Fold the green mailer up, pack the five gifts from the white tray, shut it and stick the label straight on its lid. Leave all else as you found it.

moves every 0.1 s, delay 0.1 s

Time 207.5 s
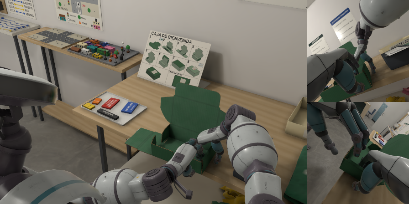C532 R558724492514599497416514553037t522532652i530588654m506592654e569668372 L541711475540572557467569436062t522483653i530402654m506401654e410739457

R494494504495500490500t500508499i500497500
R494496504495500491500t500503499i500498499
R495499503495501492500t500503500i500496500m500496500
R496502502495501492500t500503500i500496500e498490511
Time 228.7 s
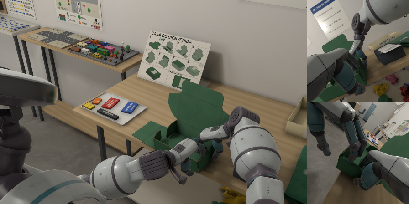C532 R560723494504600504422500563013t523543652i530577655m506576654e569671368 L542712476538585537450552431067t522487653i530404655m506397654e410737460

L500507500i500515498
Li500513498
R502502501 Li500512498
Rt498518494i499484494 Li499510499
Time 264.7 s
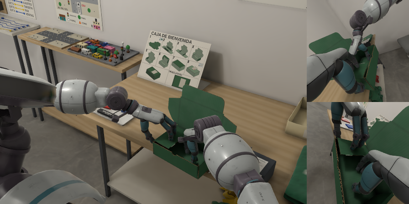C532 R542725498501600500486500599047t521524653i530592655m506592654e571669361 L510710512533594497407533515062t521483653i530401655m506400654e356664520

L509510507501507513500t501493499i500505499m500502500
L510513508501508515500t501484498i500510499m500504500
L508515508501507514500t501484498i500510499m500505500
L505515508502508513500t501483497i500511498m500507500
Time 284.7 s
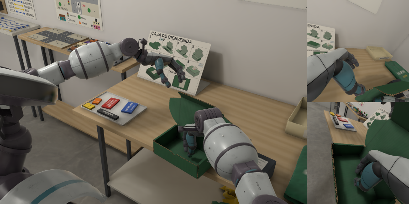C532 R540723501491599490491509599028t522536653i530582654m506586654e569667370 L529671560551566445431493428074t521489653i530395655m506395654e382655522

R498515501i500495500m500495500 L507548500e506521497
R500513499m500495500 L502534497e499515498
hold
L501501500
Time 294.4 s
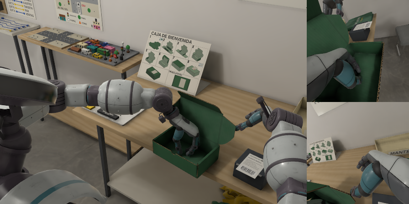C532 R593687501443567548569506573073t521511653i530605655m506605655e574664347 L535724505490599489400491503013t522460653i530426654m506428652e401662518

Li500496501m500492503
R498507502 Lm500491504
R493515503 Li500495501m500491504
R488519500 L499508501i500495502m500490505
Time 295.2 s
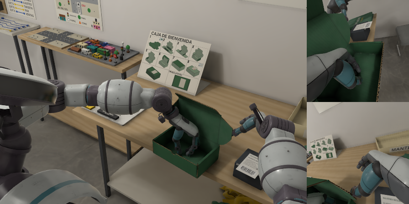C532 R586693498443567548569506572072t520512653i530605655m506605655e574666340 L535724505491599489400491503015t522461653i530425654m506426653e401662518

R476499494e502494489
R474500501t502502500i500497500m500496500 Li500494502m499486506
R474500507t502501500i500499500m500499500
R474501511t503507500i500495500m500497499 Li500493501m499485506
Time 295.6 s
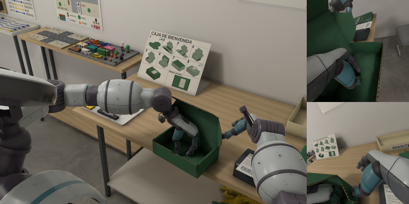C532 R576692496444567548569506573066t519516653i530603655m506602655e574665338 L534724505491599489400491503016t522461653i530424655m506426653e401662518

R476501514t503516498i500489499m500494498
R479502515t503517498i500487499m500493499 Lm499484506
R482502515t503522496i500484498m500490499
R486502513t503512498i500491499 Lm499483506
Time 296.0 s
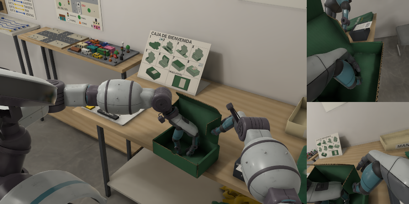C532 R567692501443567548568506573041t520532651i530591654m506596653e574666342 L534723505491599489400491503017t522461653i530422655m506425653e401662518

R489502511t502504500m500493500 Li500496501
R494502508t501498502 Lm499483506
R498502505t501499501i500498500m500496500 Li500497501m500482506
Rt501503500i500496500m500496500e501496501 Lm500482507
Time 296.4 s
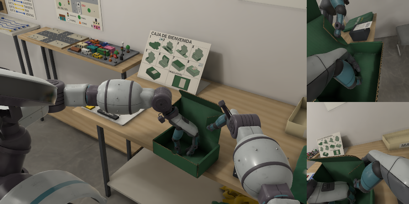C532 R562691504443567548568506573028t521538651i530585653m506588653e573667345 L534723506491599489400491503018t522461653i530421655m506425654e401662518

Rt501506499i500495500m500496500
Rt501507499i500495500m500496500 Li500498501m499481507
R501502502t501505499i500496500
Rm500497500 Li500499500
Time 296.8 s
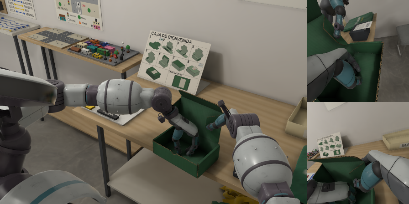C532 R562691505443567548568506573021t522542651i530582654m506583653e574666345 L534723506491599489400491503018t522461653i530421655m506425654e401662518

Rt500504499i500496499 Lm499480507
Rm500498500 Li501499500
Rt500505499i500495499m500498500 Li501500500
Rt501508498i500494499m500498500 Lm499479507
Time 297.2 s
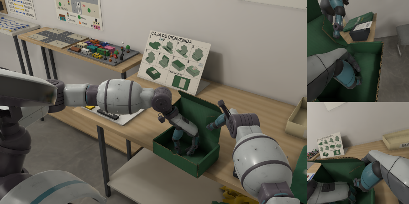C532 R562691505443567548569506573018t522543651i530580653m506581653e574666345 L534723506491599490400491502018t522461653i530421655m506424654e401662518

Rt501510497i500493498m500497499 Li500501500
Li500502500
Rt499502500i500497500m500498500 Lm499478507
Ri500497500 Li499502499
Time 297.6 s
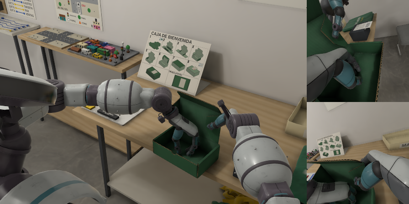C532 R562692505443567548569506573009t522548649i530577653m506579653e574666345 L534723506491599490400491502017t522461653i530422655m506424654e401662518

Rt499503500i500496500m500498500
Rt500507498i500494498 Lm499477507
hold
Rt500508497i500492498m500496499
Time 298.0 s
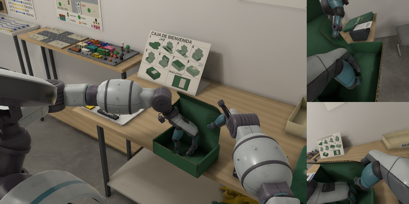C532 R562691505443567548569506573008t522549650i530576653m506578653e574666345 L534723506491599490400491502017t522461653i530424654m506424654e401662518

Rt500507498m500496499 Lm499476507
Ri500494499
Rt500507498
Ri500494499m500497500
Ri500493498 Lm498475507
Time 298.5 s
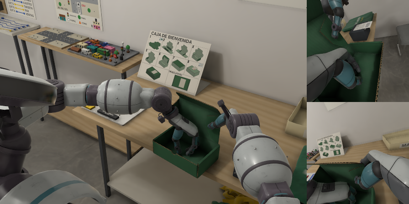C532 R562691505443567548569506573004t522550650i530574653m506576653e574666345 L534723506491599490400491502017t522461653i530424654m506424654e401662518

R502501500t500508497m500496499
R503500499t500506498i500495498m500497499
R504500498t500502500i500498500m500499500
R504499498t501500500i500501500m500501500 Lm499476507
R504498498t500500499
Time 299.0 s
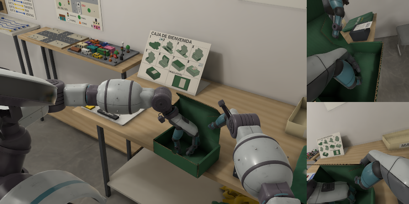C532 R563691504443567548569506573005t521549651i530575654m506576654e574666344 L534723506491599490400491503018t522461653i530424654m505422654e401662518

R504498498t500501499i500499499m500499499 L500511501
R505499498
R506499498t501500500i500500499m500500499 L500510501499499501500t500499500m500490504
R508498496t500495500i500504500m500505499 L500503500501495499500t500497500i500501500m500498501
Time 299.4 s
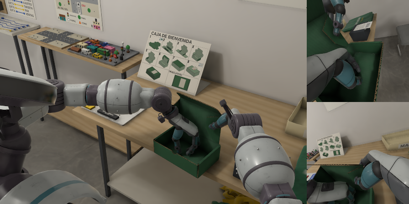C532 R564690503443567548568506573009t521547651i530576654m506578654e574665343 L534723506491599490400491502018t522461653i530424654m506421655e400662518

R511496494t500495501i500502501m500503500 L500496500503489496500t500494498i500503499m500502499e488494503
R513494491t500491501i499505501m500505500 L502494500506482491500t501490497i500506498m500504498e483495504
R515490488t500491501i499503500m500502500 L503493500509476487500t501491497i500506498m500506498
R515484488t501486501i499508499m500505500 L503497499510474485500t501488497i500507498m500505499
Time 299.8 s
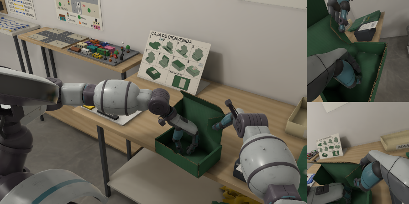C532 R569687499443567548569507572025t521538652i530583655m506583654e574663339 L536722506504600498402503478005t522452651i529429653m506425653e395661520

R516476489i500505500m500501501 L505497500510474485500t499508502i500495502m500498501
R516468489i500505500m500504501 L506498500511473485500t499507503i500497502m500500501
R515461488t500495501i500505501m500506501 L507499500512472484500t499507502i500496501m500499501
R502465481t500494501i500507500m500510500e502483485 L509498502511474485500t501493498i500504498m500503499e516533487
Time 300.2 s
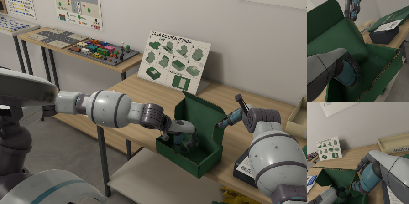C532 R575677494443567548569507572039t522527653i529589654m505586654e575659336 L538720507521597514418525449010t522456652i530427654m506425654e394674516

R488477472t500492501i500509500m500511500e501485473 L511498505510478488500t500500501i500501501m500501501e521525487
R476489464t500492500i500508500m500509500e499489463 L516498513507486492500t500501501i500498501m500499500e521513491
R470496460i500504500m500505500e497492459 L520500519t500495499i500502500m500502500
R466499458e495493457 L522500525t500501500i500501500m500502500
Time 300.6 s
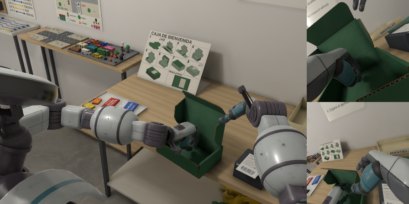C532 R569668482444567548569506572059t521519653i529598655m505598655e574654322 L544720512529591530438542434008t522455653i530427654m506426654e402680512

R467499460500498500500t500500499i500499500m500499500e494491460 L522499525t500497500i500502500m500501500
R475509473498495492500t500501500 L521500526t500493498i500506498m500502499
R484519488496491482500t500502500i500499500 L520498523t500504501i500499500m500500501
R489525497495488476500t500502500 L504488506i500498501m500500501
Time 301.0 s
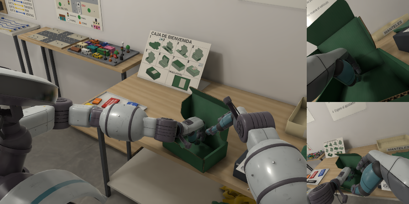C532 R556671468450575543565499576059t521518653i529598655m505598655e573651311 L554719523529591531438542434000t522449651i530432653m506429654e408678511

R490526499495487475500t500506500i500497500m500498500 L485476484t499509502i500495502m500498501e489490507
R489524497496488475500t500502500m500497500 L474466471t500507501i500494501m500495500e482487510
R488524496496488474500t500503500m500498500 L472463469t500502500i500499500m500499500e483486509
R489525496496488474500t500509499i500494499m500496499 L471465473499501501500t500504500i500497500m500496500e481486509
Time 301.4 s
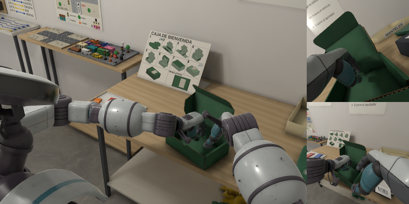C532 R553682467475592530547484587053t521522653i529595655m505596655e573653315 L546707514530590531438543434013t521459653i530425655m506425655e403674514

R490525498496489476500t500501500i500498500m500497500 L468469480498503502500t500501500i500499500m500499500e475485510
R493517499497493484500t500503500i500497500 L462476490496507503500t500504500i500496500m500496500e462484511
Rt500496501i500501501 L456480500494510503500t500501500i500499500m500499500e448482512
L451484507492513503500t500504500i500496500m500496500e438480510
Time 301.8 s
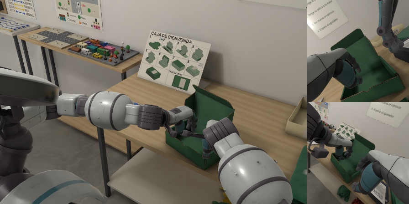C532 R551690466494597524533479592046t521526653i529592654m505593654e574654317 L534697509530592526433540437018t521461653i530423655m506423655e388667519

L448487511491515504500t500501500i500499500m500499500e432479507
Rt500499500 L448487513490516504500t500504500i500496500m500496500e431476503
R500501500 L448488514490516504500t500501500i500499500m500499500e433475499
L448488514490516504500t500504500i500496500m500496500
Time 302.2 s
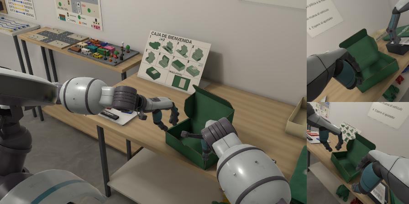C532 R551689466494597524533479592049t521523653i529593655m505593655e574654317 L513692513528595510419529449024t521464653i530420655m506420655e360658521

L450489513490515504500t500506500i500494500m500494500
L467492509493510502500t500510500i500490500m500491500
L487496504t500511500i500490500m500490500
hold
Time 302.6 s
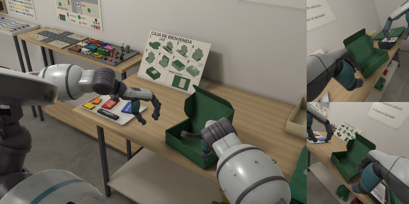C532 R551689466494597524533479592049t521523653i529593655m505593655e573654317 L496688517525597496410522461042t521473653i530411655m506411655e345653520

L501500500t500504500
hold
hold
L498499500
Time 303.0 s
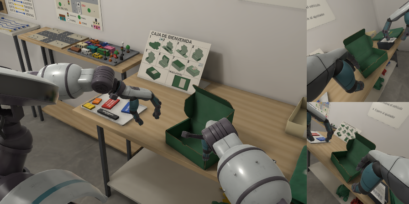C532 R551689466494597524533479592049t521523653i529593655m505593655e574654317 L496688517525597495410521461050t521477653i530408655m506407655e345653520

R499499499 L498499500
R499499499
hold
hold
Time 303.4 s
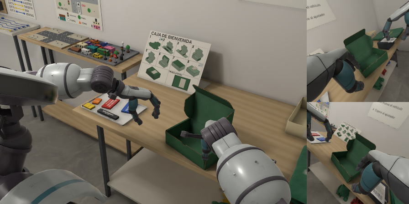C532 R551689466494597524533479592049t521523653i529593655m505593655e574654317 L496688517525597495410521461050t521477653i530408655m506407655e344652520

B501502497
B504507488
L500500500 B509515475
B514523462
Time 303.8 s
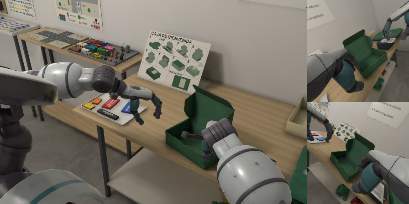C532 R553689463495597524536479591049t521523653i529593655m505593655e571654314 L500688516525597495409521464050t521477653i530408655m506407655e349653524

B518528453
B519531449
B519530450
B517526455
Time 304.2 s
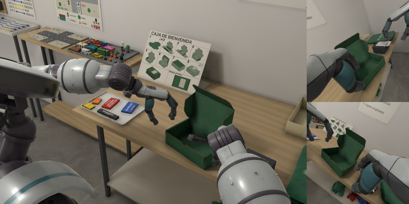C532 R562689455498597525549479585049t521523653i529593655m505593655e558654304 L517688515524597491405521477050t521477653i530407655m506407655e368652544

B513520465
B508513478
hold
hold
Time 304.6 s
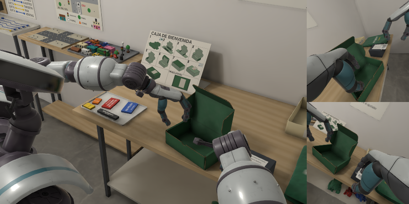C532 R566689450500597525555479581049t521523653i529593655m505593655e552654300 L526688514523597489403521484050t521477653i530407655m506407655e380652553

hold
hold
hold
hold
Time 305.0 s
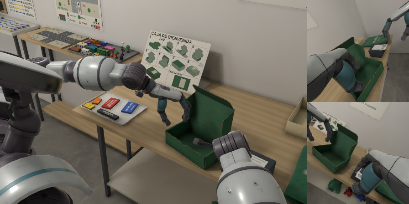C532 R566689450500597525555479581049t521523653i529593655m505593655e552654300 L526688513523597489404521484050t521477653i530407655m506407655e379652552

hold
hold
L488503518501503501500
L476508536502506503500t500501500i500499500m500499500
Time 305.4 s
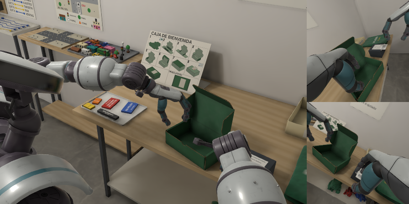C532 R567689450500597525555479581049t521523653i529593655m505593655e552654300 L523689518521597490403520487050t521477653i530407655m506407655e377652552

L469509547502508503500t500502500i500498500m500498500
L469509546502508503500t500501500i500499500m500499500e467492498
L470509545502508503500t500502500i500497500m500498500
L472509544502507503500i500499500m500499500
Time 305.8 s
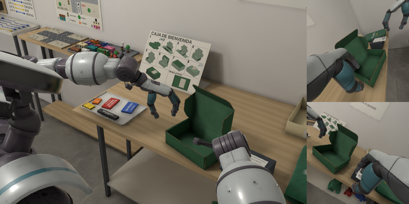C532 R566689450500597525555479581049t521523653i529593655m505593655e552654300 L510693537516598491401516499054t521479653i530405655m506405655e363650552

L472510544502507504500t500503500i500497500m500497500
L470510545503507504500t500501500i500499500m500499500
L470509545503508503500t500502500i500497500m500498500e486497497
L470510545502508503500i500499500
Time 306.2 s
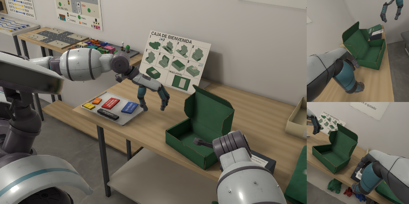C532 R566689450500597525555479581049t521523653i529593655m505593655e552654300 L500696554512599493401512509057t521480653i530403655m506403655e355650550

L471509545502508504500t500503500i500498500m500498500
L471511544503507504500t501501500
L472509544503507504500t501502500i500498500m500498500
L471510544503508504500i500499500e499498500
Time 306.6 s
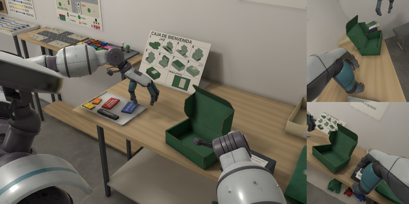C532 R566689450500597525555479581049t521523653i529593655m505593655e552654300 L487700573507600495402507520061t521482653i530402655m506401655e352651550

L471509545503508503500t500503500i500498500m500498500
L471509545503507504500t500501500i500499500
L470509544502507504500t500503500i500497500m500498500
L473508541502507504500t500502500
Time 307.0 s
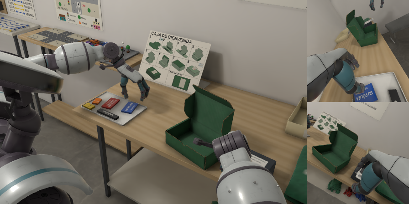C532 R566689450500597525555479581049t521523653i529593655m505593655e552654300 L475704592502600498405503531065t521484653i530400655m506399655e353651550

L483506526
L494503510
L500500501501500501500
hold
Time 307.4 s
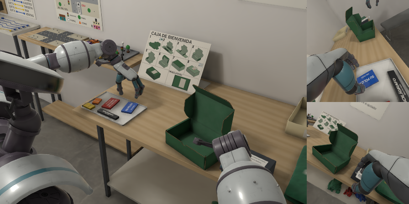C532 R566689450500597525555479581049t521523653i529593655m505593655e552654300 L471706599500600499406501535067t521486653i530398655m506399655e355652550

hold
L500500500t500503501i499496501m500505498
Lt500511501i497487501m501526486
Lt501517501i494478500m502542464
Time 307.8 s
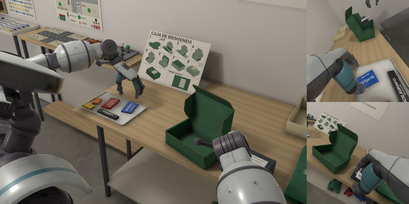C532 R566689450500597525555479581049t521523653i529593655m505593655e552654300 L471706599500600500406500535070t521490654i529393656m506407651e355652550

Lt500520499i493479498m502537452
Lt500517498i495487497m502521454
Lt500511498i498494498m501507477
Li499497499m500503491
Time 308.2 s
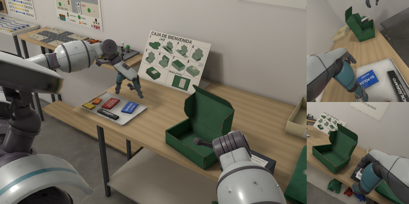C532 R566689450500597525555479581049t521523653i529593655m505593655e552654300 L471705599500600500406500535083t521512652i522371653m508445597e355652550

Lm500500496
L500501500t500496501i500502500
L500504500i500504501
L499508500t500490502i500507502m500500498e499499500
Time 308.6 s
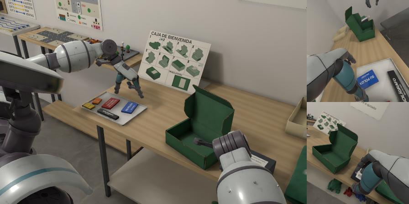C532 R566689450500597525555479581049t521523653i529593655m505593655e552654300 L471706599500600500406500535081t522511653i522373653m508445593e355652550

L499511500t500496500i500506501m500500499
L499511500t500495500i500507501
L499511500t500497500i500505500
L499510500t500494500i500506500
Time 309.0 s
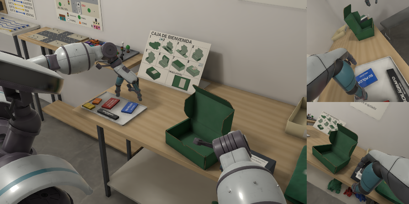C532 R566689450500597525555479581049t521523653i529593655m505593655e552654300 L470711599500600500406500535070t522504653i522381655m508445592e355653550

L499510500
L499510500t500494500i500505500
L499511500t499493500i499505500
L500512500i499506500
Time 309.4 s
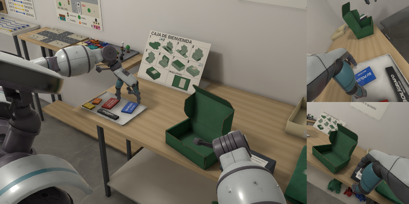C532 R566689450500597525555479581049t521523653i529593655m505593655e552654300 L470716599500600500406500535058t521495653i521389655m508445592e355654550

L500513500t500492500i500508500
L499515500t500496500i500504500
L499518500t500496500i500504499
L500520500t500497498i500504496
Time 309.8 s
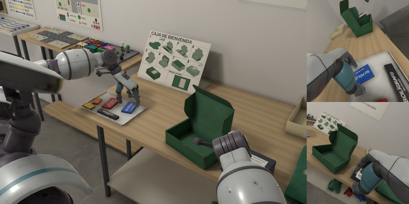C532 R566689450500597525555479581049t521523653i529593655m505593655e552654300 L470721599500600500406500535050t521490653i521395655m508445592e355657550

L501513500t500496497
L500505500t500496498i500503499
Lt500493501i500506499m500500498
Lt500490502i501509499m501500496
